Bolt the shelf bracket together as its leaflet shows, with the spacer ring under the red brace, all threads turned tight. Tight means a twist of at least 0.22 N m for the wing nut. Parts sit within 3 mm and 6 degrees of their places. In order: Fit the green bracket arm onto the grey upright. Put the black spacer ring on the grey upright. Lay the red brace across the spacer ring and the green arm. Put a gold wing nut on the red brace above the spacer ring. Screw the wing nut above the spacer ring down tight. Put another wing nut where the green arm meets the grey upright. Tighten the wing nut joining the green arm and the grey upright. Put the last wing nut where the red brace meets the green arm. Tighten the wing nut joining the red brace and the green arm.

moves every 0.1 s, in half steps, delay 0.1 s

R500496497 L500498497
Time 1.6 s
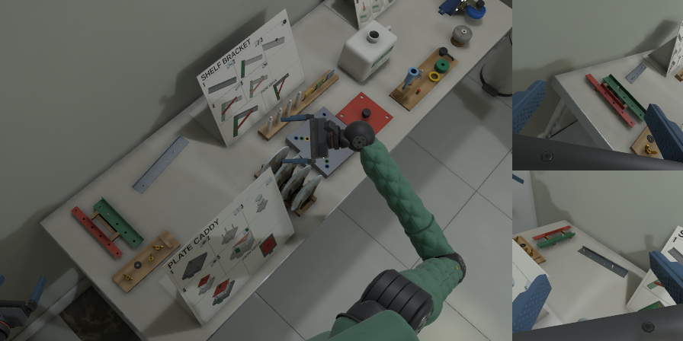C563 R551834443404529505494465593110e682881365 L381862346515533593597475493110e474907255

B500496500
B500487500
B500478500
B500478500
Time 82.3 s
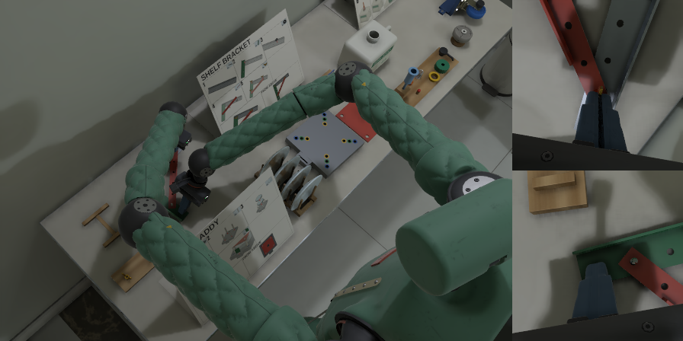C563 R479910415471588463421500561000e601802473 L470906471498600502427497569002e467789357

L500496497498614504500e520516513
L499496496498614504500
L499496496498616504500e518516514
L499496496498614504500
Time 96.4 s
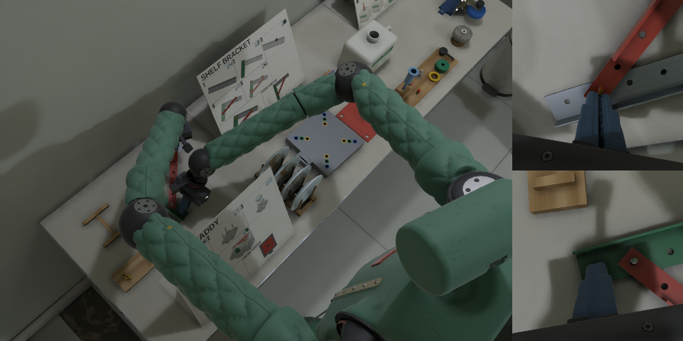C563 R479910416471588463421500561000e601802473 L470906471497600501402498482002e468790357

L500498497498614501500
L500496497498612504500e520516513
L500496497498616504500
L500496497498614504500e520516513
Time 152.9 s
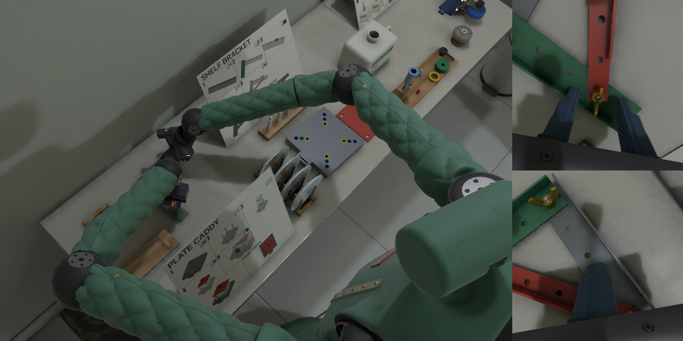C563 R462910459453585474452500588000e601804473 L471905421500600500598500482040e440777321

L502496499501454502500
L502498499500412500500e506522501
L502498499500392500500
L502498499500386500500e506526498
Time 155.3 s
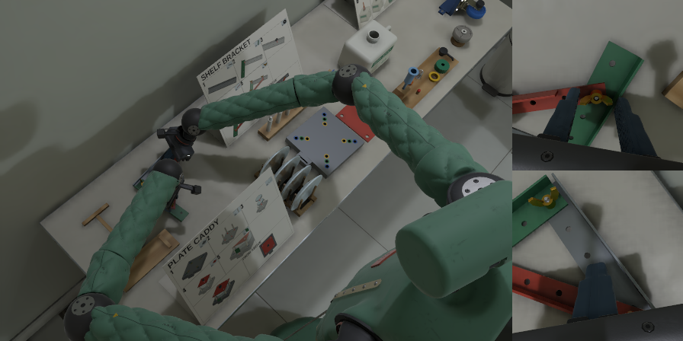C563 R462910459453585474452500588000e601804473 L471905421500600500482500402040e443805305

L502500496500388500500
L502496499500384500500e517536499
L502498499500386500500
L501496502500394500500e518534501
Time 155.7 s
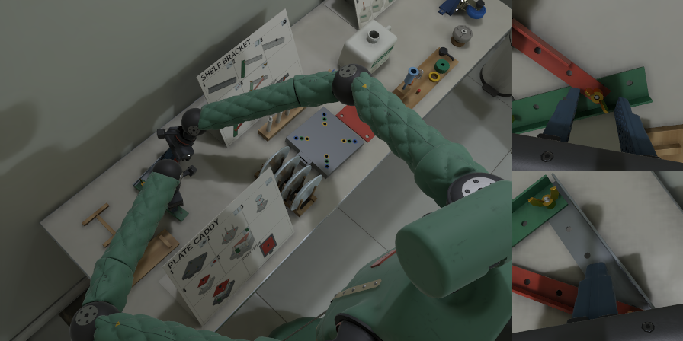C563 R462910459453585474452500588000e601804473 L471905421501600500560500420040e446811302

L503500498500432500500
L502496499500474503500
hold
L501496502500500500460
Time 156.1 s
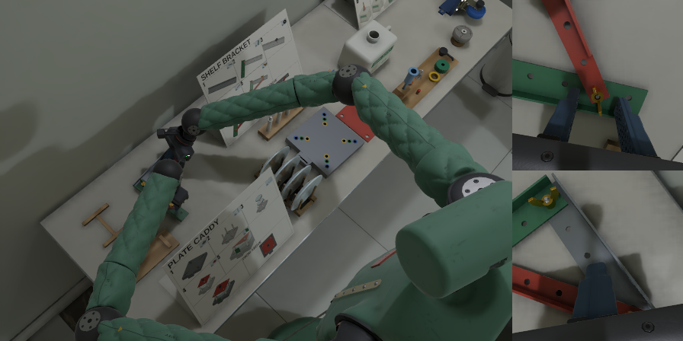C563 R462910459453585474452500588000e601804473 L471905421500600500582500443040e447814301

L502498499
hold
hold
hold
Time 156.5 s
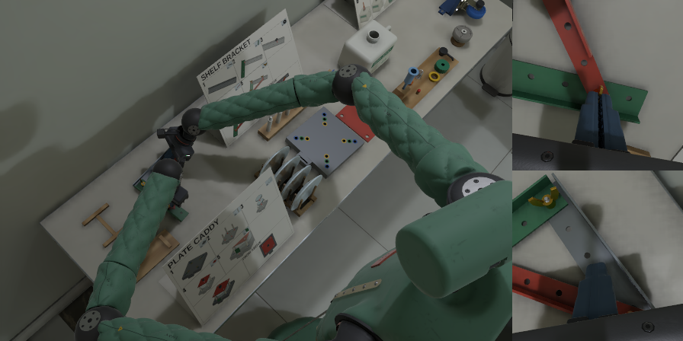C563 R462910459453585474452500588000e601804473 L471905421500600500582500442002e447814301

hold
L502498499500548500500
L502498499500594500500e494476522
L502498499500614500500
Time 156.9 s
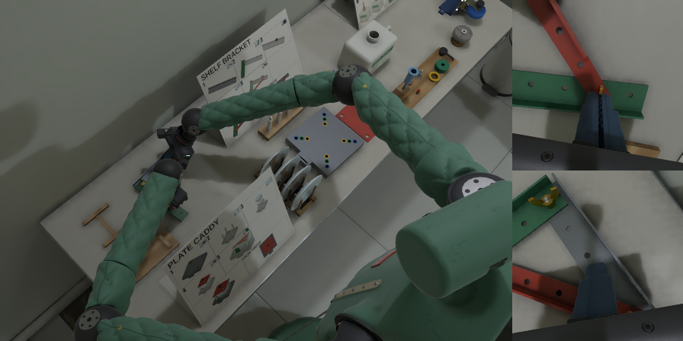C563 R462910459453585474452500588000e601804473 L471905421500600500559500419002e446811302

L502498499500614500500e492470526
L502498499500614500500
L503498498500614500500e495472526
L503498498500614500500
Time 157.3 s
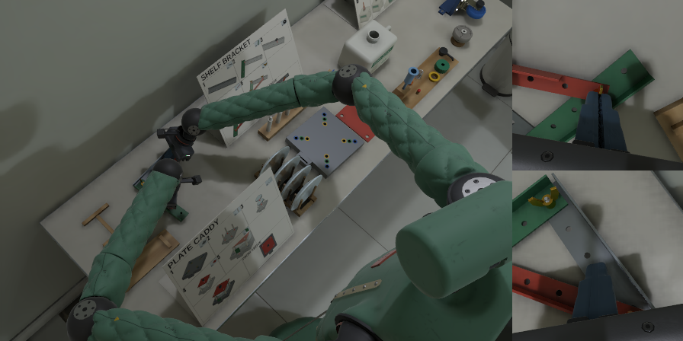C563 R462910459453585474452500588000e601804473 L471905421500600500479500402002e443804306

L502498496500612500500e498476527
L502498496500614500500
L502498496498614501500e501478527
L502498496498614501500
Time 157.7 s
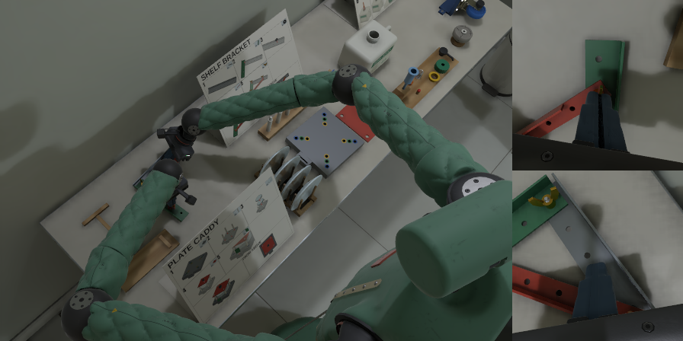C563 R462910459453585474452500588000e601804473 L471905421500600500414500449002e442798309

L502498496498616501500e501478527
L502498496500616500500
L502498496500614500500e502480526
L500498497500614500500
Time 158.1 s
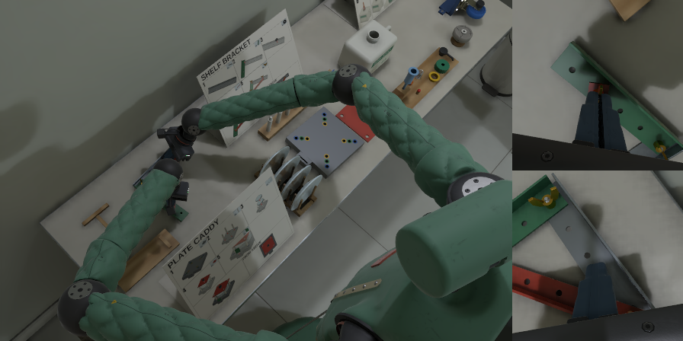C563 R462910459453585474452500588000e601804473 L471905421500600500408500540002e441792312

L500498497500616500500
L499498496501614502500e503484523
L499498496501614502500
L500498497500612500500
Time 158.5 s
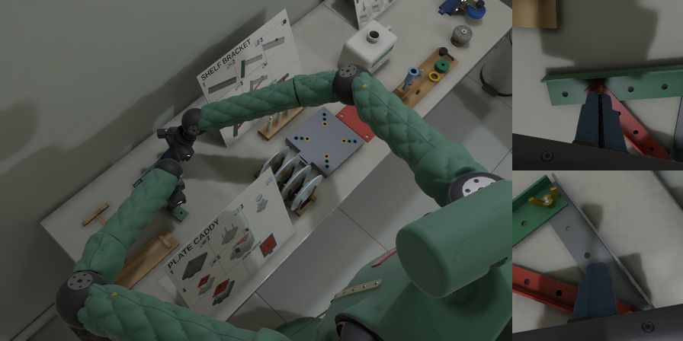C563 R462910459453585474452500588000e601804473 L471905421500600500459500591002e440787314

L500498497498612501500e506488524
L500498497500616500500
L500498497500614500500e506486524
L500498497501614502500
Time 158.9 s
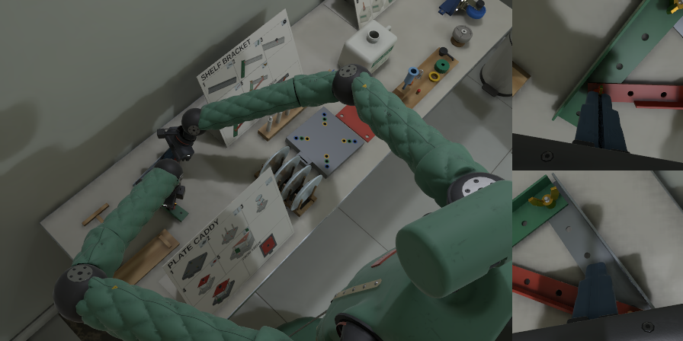C563 R462910459453585474452500588000e601804473 L471905421500600500540500592002e440783317

L500498497500616500500
L499498498500616500500e507492522
L500498497501614502500
L502498499501614502500e507492522
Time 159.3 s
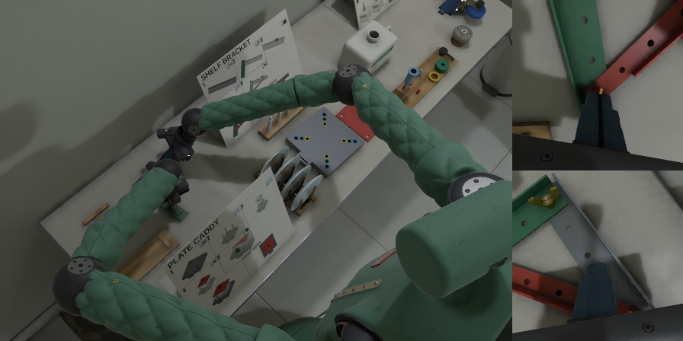C563 R462910459453585474452500588000e601804473 L471905421500600500598500522002e440779320

L502498499500604500538
L502498499500568500500
L502498499501528502500
hold
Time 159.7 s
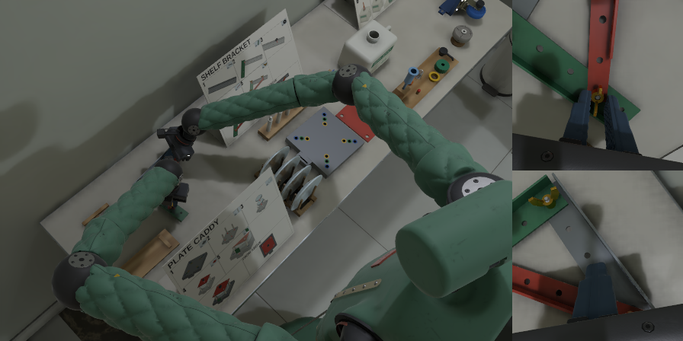C563 R462910459453585474452500588000e601804473 L471906421500600500598500481038e440777321

hold
hold
L502496499500492500500
L502496499500454500500e507516509
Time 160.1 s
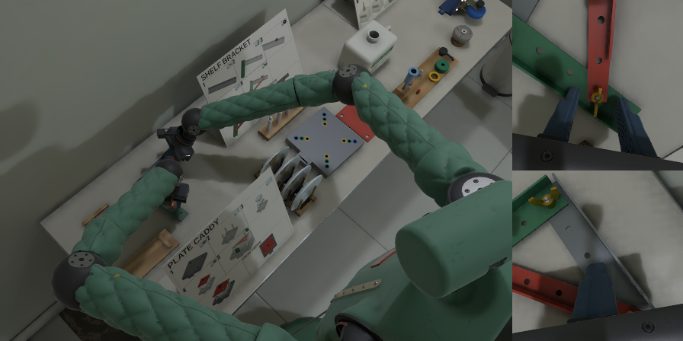C563 R462910459453585474452500588000e601804473 L471905421500600500599500483040e440777321

L502498499500412500500
L502498499500390500500e507526502
L500498497500384500500
L499496498500386500500e506526498
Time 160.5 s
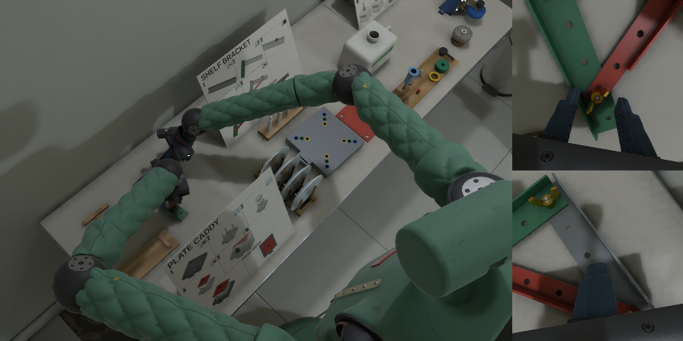C563 R462910459453585474452500588000e601804473 L471905421500600500578500562040e440780319

L500498497500386500500
L502498499500388500500e507528500
L503500498500386500500
L502496499500386500500e507528500
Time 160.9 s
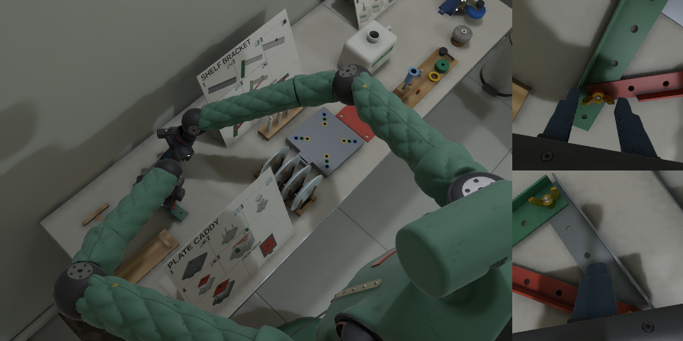C563 R462910459453585474452500588000e601804473 L471905421500600500517500599040e440784316

L500498497500388500500
L502498499498386501500e509532498
L502498499498386501500e509530498
L502496499501388502500
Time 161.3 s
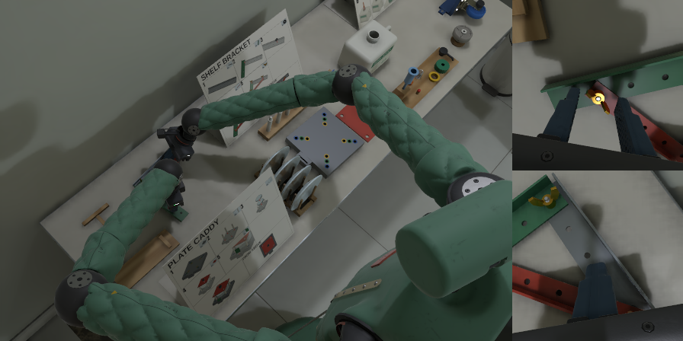C563 R462910459453585474452500588000e601804473 L471905421500600500439500579040e440788314

L502498499500386500500e509532495
L500500497500386500500
L502498499500384500500e510530500
L503498498500386500500
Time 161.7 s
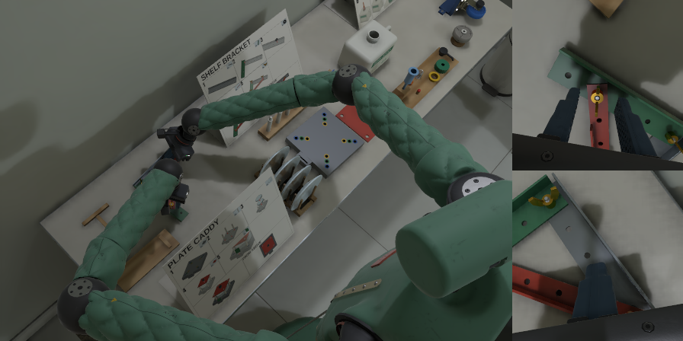C563 R462910459453585474452500588000e601804473 L471906420500600500400500507040e441794311

L503496500500386500500
L502498499500386500500e512534496
L500498500500386500500
L502498499500386500500e513532500
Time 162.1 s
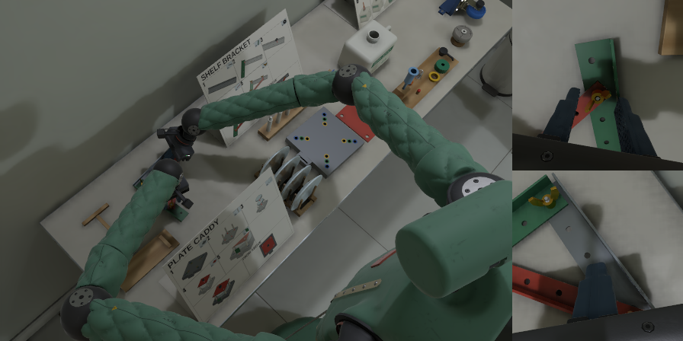C563 R462910459453585474452500588000e601804473 L471905421501600500427500431040e442799308

L502498496500386500500
L502496499501386502500e513534497
L500498497500384500500
L502498499500388500500e517536499
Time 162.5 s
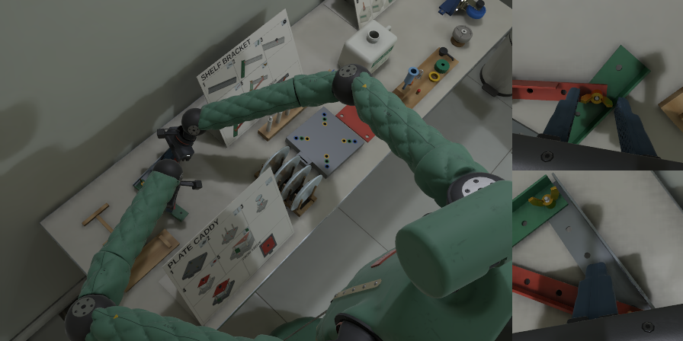C563 R462910459453585474452500588000e601804473 L471905421500600500502500400040e444806305

L500500497500384500500
L503498500501386502500e518536501
L502498499500394500500
L502496499500430500500
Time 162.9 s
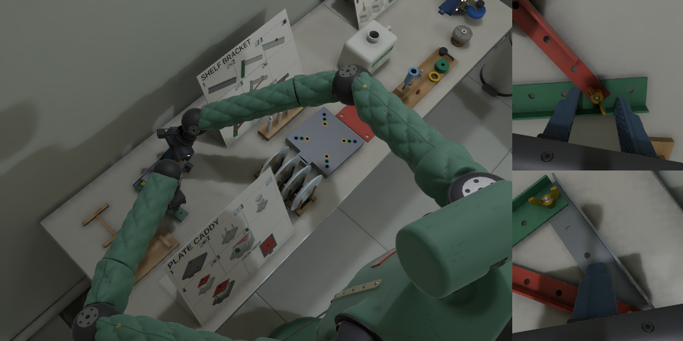C563 R462910459453585474452500588000e601804473 L471905421501600500579500439040e446812302

hold
hold
L501496502500500500460
hold
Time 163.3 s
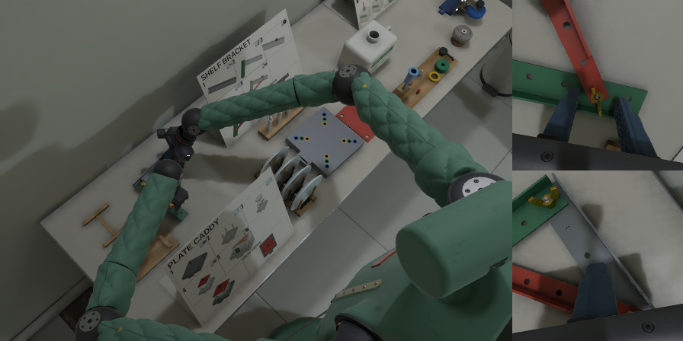C563 R462910459453585474452500588000e601804473 L471905421501600500582500442039e447814301

hold
L500498497
hold
hold
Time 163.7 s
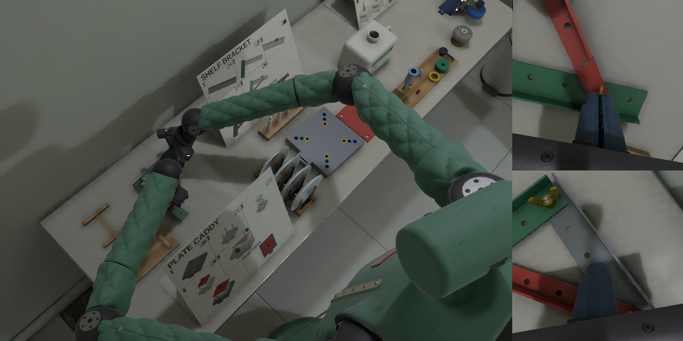C563 R462910459453585474452500588000e601804473 L471905421501600500582500442002e447814301

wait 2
L502498499500546500500e497486520
L502498499501594502500
L502498499501612502500e492470526
L502498499500616500500
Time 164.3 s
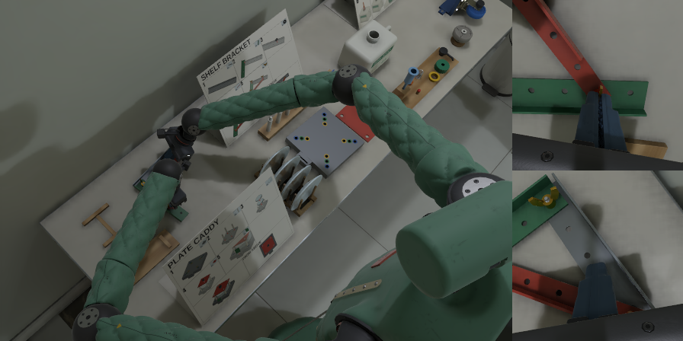C563 R462910459453585474452500588000e601804473 L471905421500600501550501413002e445809303

L502498499498614501500e496474528
L502498499498614501500
L500498497500614500500e496474528
L502498496500614500500
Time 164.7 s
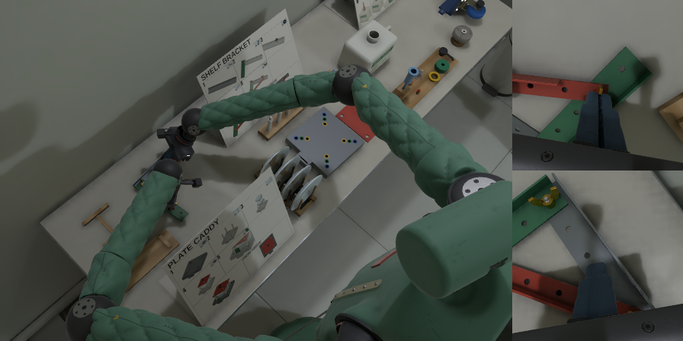C563 R462910459453585474452500588000e601804473 L471905421500600500469500405002e443802306

L502498496500612500500e498474527
L502498496498616501500
L502498496498616501500
L500498497500614500500e501482524
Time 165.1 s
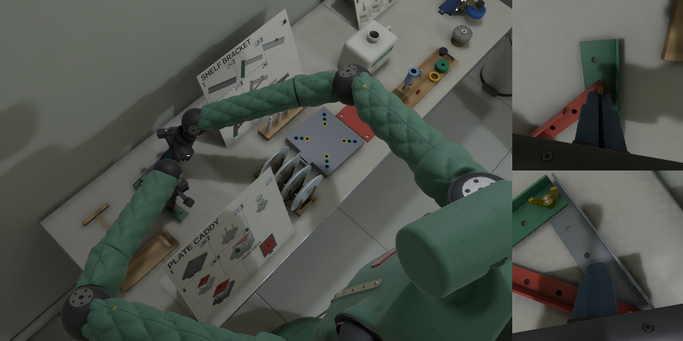C563 R462910459453585474452500588000e601804473 L471905421500600500409500459002e441796310

L500498497500616500500
L500498497501614502500e502480526
L500498497501614502500
L500498497500616500500
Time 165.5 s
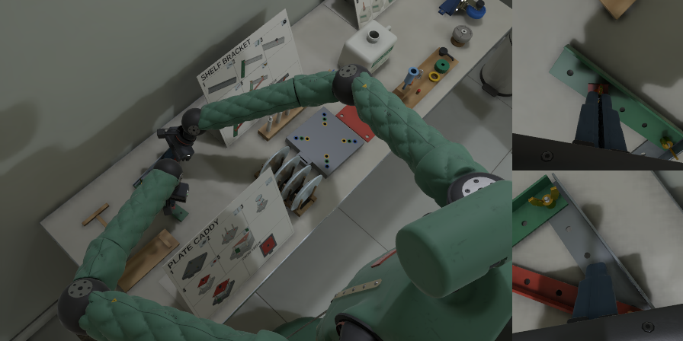C563 R462910459453585474452500588000e601804473 L471905421500600500408500540002e441791313

L500498497500614500500e504486525
L500498497500616500500
L500498497500616500500e505484526
L500498497501614502500
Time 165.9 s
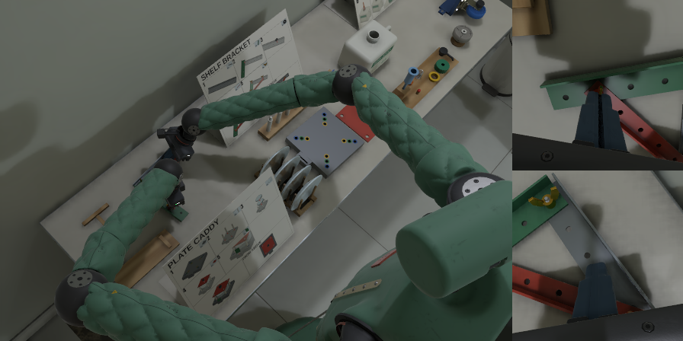C563 R462910459453585474452500588000e601804473 L471905421500600500469500595002e440786316

L500498497500612500500
L500498497500614500500e507490525
L500498497500614500500
L500498497500616500500
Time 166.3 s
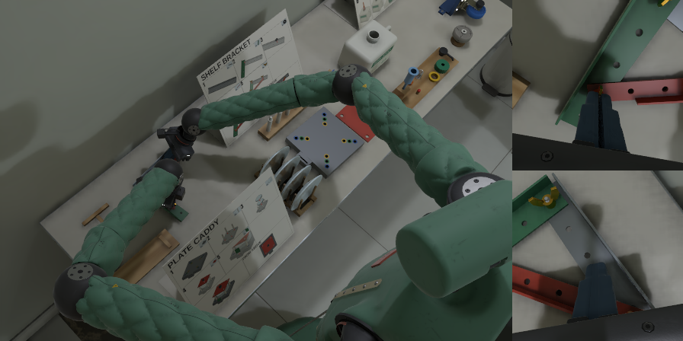C563 R462910459453585474452500588000e601804473 L471905421500600500558500581002e440782318

L500498497500614500500e507492522
L500498497500614500500
L502498499500614500500e508492524
L502498499501606502538
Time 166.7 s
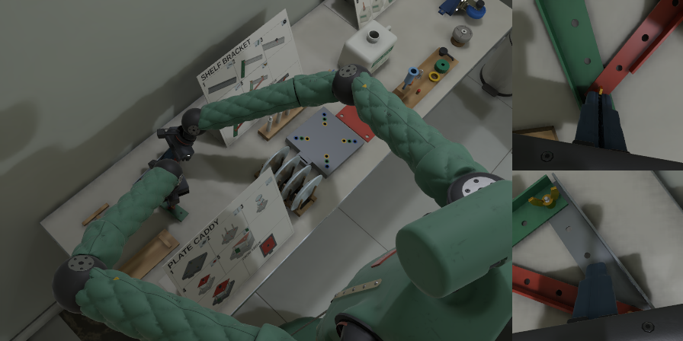C563 R462910459453585474452500588000e601804473 L471905421500600500598500522002e440778321

L502498499501568502500
L502498499500526500500
hold
hold
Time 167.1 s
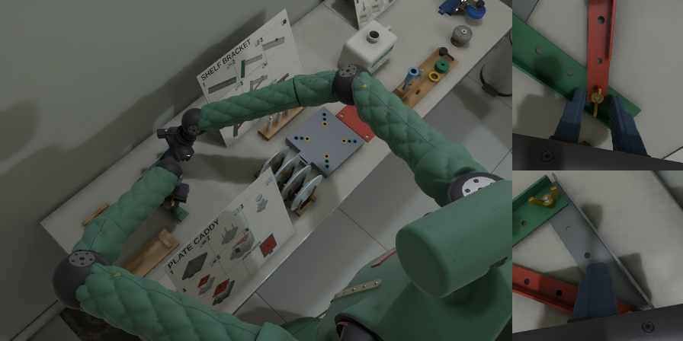C563 R462910459453585474452500588000e601804473 L471906421500600500598500481040e440777321

hold
L500498497500492500500
L500498497500454500500
L502498499500412500500e506520505
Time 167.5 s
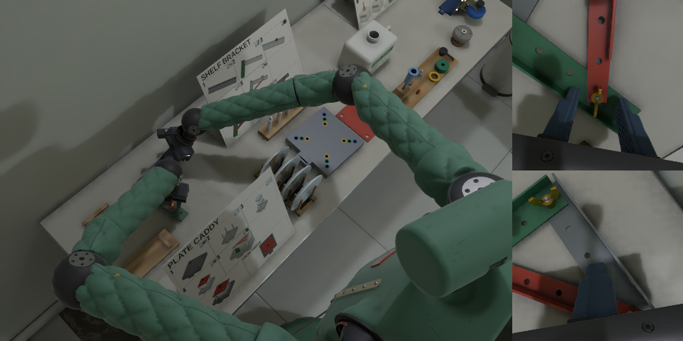C563 R462910459453585474452500588000e601804473 L471906421500600500600500495040e440778321

L502496499500390500500
L502496499500386500500
L502498496498386501500e506528498
L502498499498386501500
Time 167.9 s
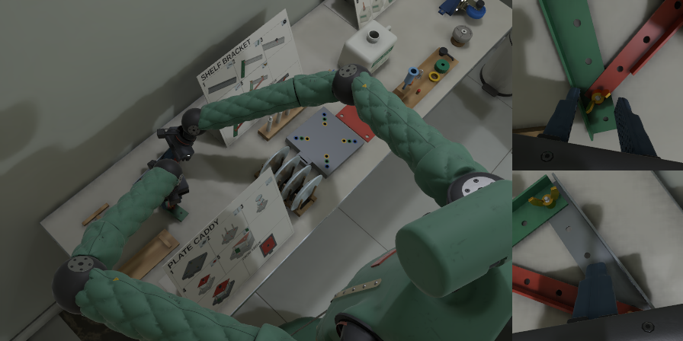C563 R462910459453585474452500588000e601804473 L471906421501600500579500562040e440781319

L502498499501386502500e506526498
L500500497501386502500
L500496500500386500500e507526500
L502498499500388500500
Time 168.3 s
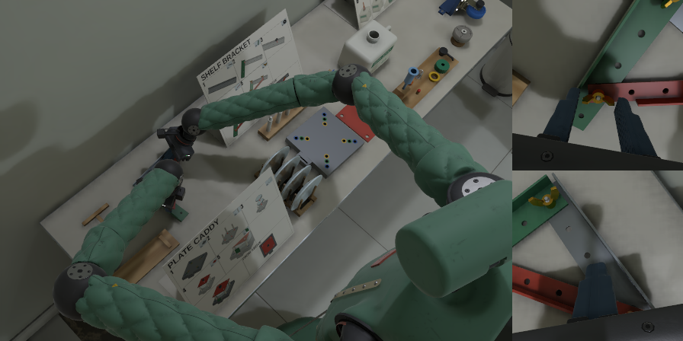C563 R462910459453585474452500588000e601804473 L471906421500600500508500600040e440785316

L502496499500384500500e508530497
L503498498500384500500
L500496500500384500500e509530498
L502500496500386500500
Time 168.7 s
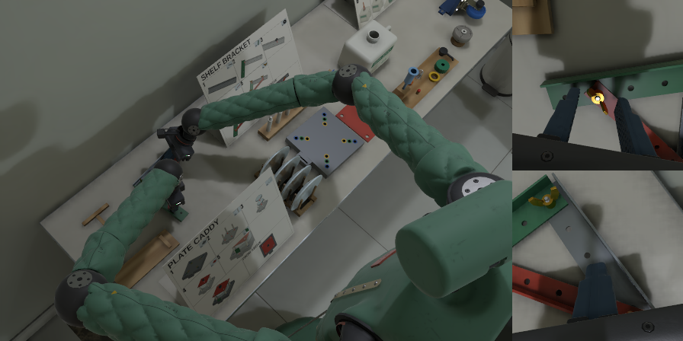C563 R462910459453585474452500588000e601804473 L471906421500600500423500564040e440790313

L502498499500388500500e510530500
L502498499500386500500
L502498499500386500500e510532497
L502498499500386500500
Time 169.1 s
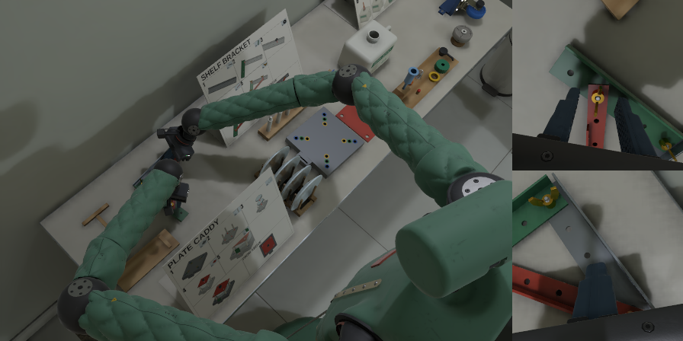C563 R462910459453585474452500588000e601804473 L471906421500600500401500487040e441795310

L502498499500386500500e512534499
L502498499500388500500
L502496499500384500500e513534497
L503498498500384500500
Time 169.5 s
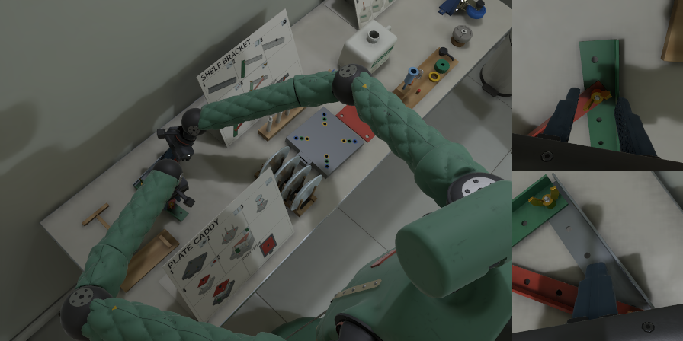C563 R462910459453585474452500588000e601804473 L471906421501600500435500424040e442801307

L502498499501386502500e514534499
L500500497500386500500
L500496500500388500500e516534498
L500498497500384500500
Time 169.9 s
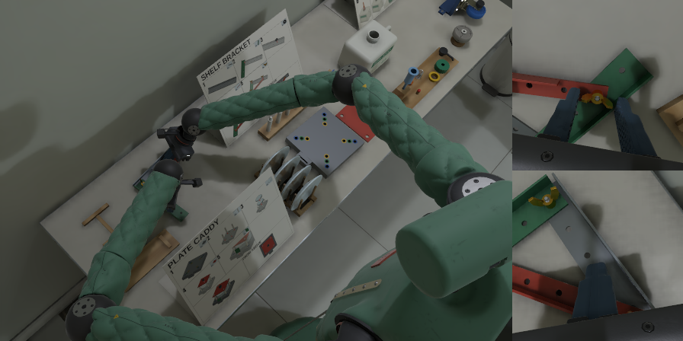C563 R462910459453585474452500588000e601804473 L471906421501600500523500403040e444807304

L502498499501386502500e517536499
L503498498500394500500
L502496499500434500500
L502498499500474500500
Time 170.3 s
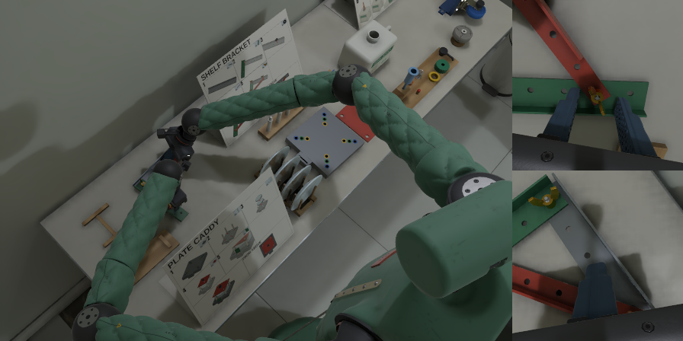C563 R462910459453585474452500588000e601804473 L471905421500600500579500439040e447813302

hold
L503498500500500500460
hold
hold
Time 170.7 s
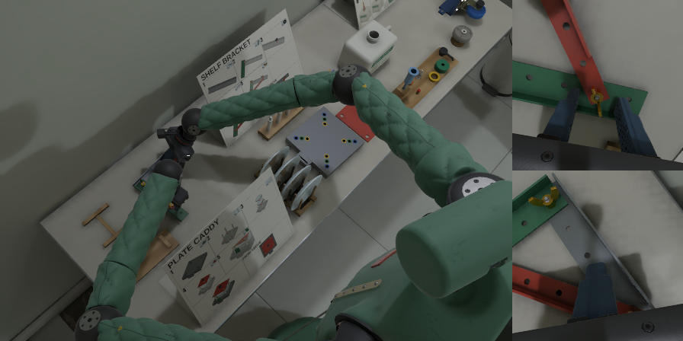C563 R462910459453585474452500588000e601804473 L471906421500600500582500442023e447813302

hold
hold
hold
hold
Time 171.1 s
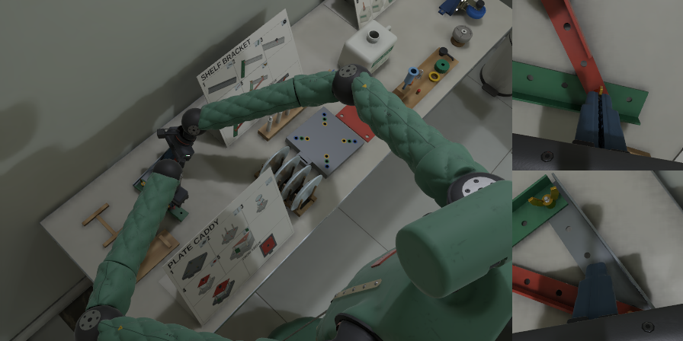C563 R462910459453585474452500588000e601804473 L471906421500600500582500442002e447813302

hold
L502496499500546500500e497486520
L502496499500592500500
L502496499500614500500e492470526
L502496499500616500500
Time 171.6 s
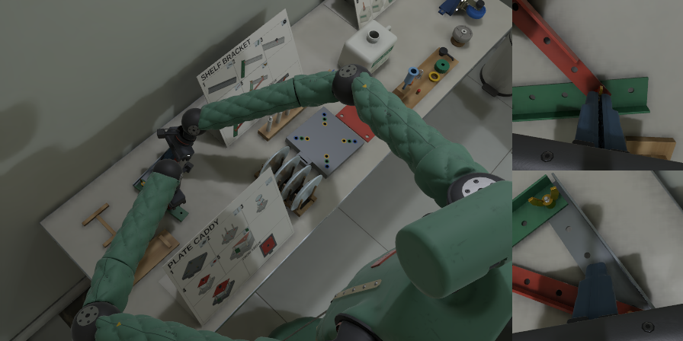C563 R462910459453585474452500588000e601804473 L471906421500600500532500405002e445809304

L502496499500616500500e495470526
L500496497500616500500
L500498497500614500500e497474525
L500498497500614500500
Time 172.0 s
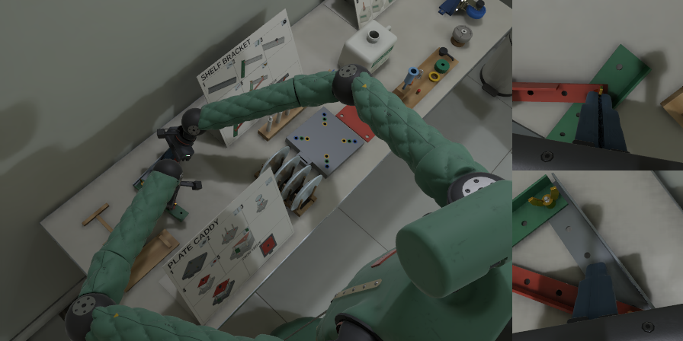C563 R462910459453585474452500588000e601804473 L471906421500600500459500409002e443802307

L500498497500614500500e498476527
L502498496500614500500
L500498497498614501500e501478527
L500496497500614503500
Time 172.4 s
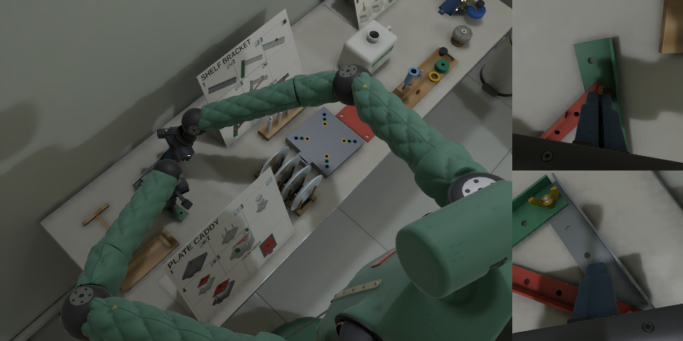C563 R462910459453585474452500588000e601804473 L471906421501600500405501468002e441796310

L500496497501614502500e502480526
L500496497500614500500
L500498497500616500500e503482523
L500498497500614500500
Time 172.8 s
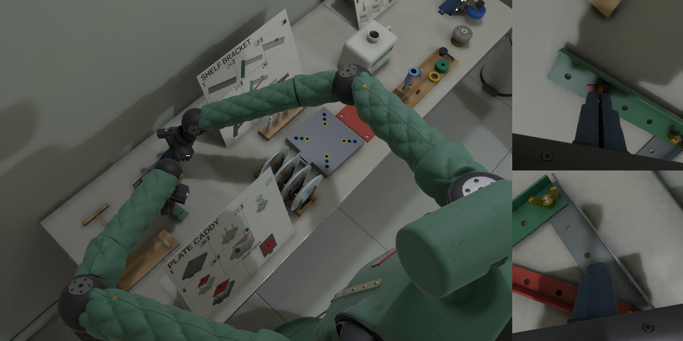C563 R462910459453585474452500588000e601804473 L471906421500600500413500549002e441790313

L500496497500614500500e504484525
L500496497500614500500
L500496497500614500500e504486522
L500496497500614500500
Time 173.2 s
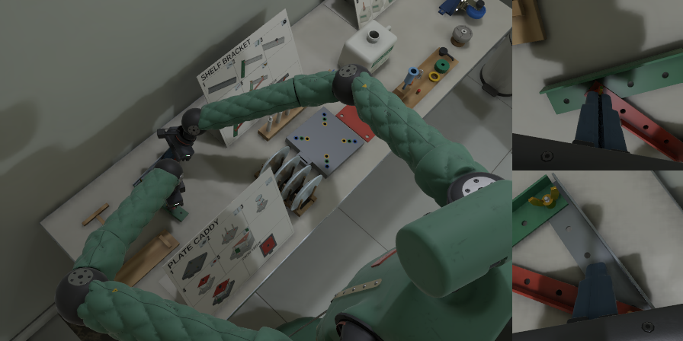C563 R462910459453585474452500588000e601804473 L471906421500600500478500598002e440786316

L500498497500614500500e506486524
L500498497500614500500
L500498497500614500500
L500498497500612500500e506494518
